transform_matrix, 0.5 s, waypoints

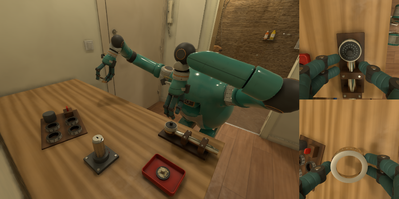R 523 -393 152, 44 -15 -88, -88 -25 -40, 52, tips 0 -36 145, 12 33 146, -12 33 146. L 454 112 123, 7 0 -100, -99 -8 -7, 30, tips 0 24 146, 12 -23 147, -12 -23 147. Base. Camera 851 390 430, -60 -65 -46, -74 67 2
right matrix: 0.165 -0.880 0.445 0.523 -0.956 -0.253 -0.146 -0.393 0.241 -0.401 -0.884 0.152; gripper: 0.052; thumb: 0.000 -0.036 0.145; index: 0.012 0.033 0.146; middle: -0.012 0.033 0.146
left matrix: 0.078 -0.995 0.069 0.454 -0.997 -0.079 -0.005 0.112 0.010 -0.069 -0.998 0.123; gripper: 0.030; thumb: 0.000 0.024 0.146; index: 0.012 -0.023 0.147; middle: -0.012 -0.023 0.147
base: 0.000 0.000 0.000

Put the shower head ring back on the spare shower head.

right matrix: 0.332 -0.828 0.452 0.510 -0.922 -0.386 -0.030 -0.273 0.200 -0.406 -0.892 0.152; gripper: 0.037; thumb: 0.000 -0.017 0.141; index: 0.012 0.017 0.143; middle: -0.012 0.017 0.143
left matrix: 0.063 -0.925 0.374 0.451 -0.995 -0.087 -0.047 0.168 0.076 -0.369 -0.926 0.163; gripper: 0.060; thumb: 0.000 0.038 0.146; index: 0.012 -0.038 0.146; middle: -0.012 -0.038 0.147
base: -0.001 0.000 0.000
